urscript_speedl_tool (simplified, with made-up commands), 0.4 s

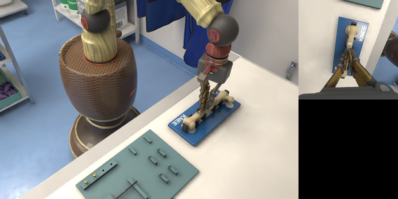R 197 652 621, 0 100 -1, -84 0 55, 6. Base. Camera 730, 0 72 70, 100 0 0

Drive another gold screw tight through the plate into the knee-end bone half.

speedl(in_tool([0.006, -0.012, 0.001, 0.00, -0.01, 2.22]), a=5)
rq_move(254)
set_base([0.000, 0.000, 0.000])
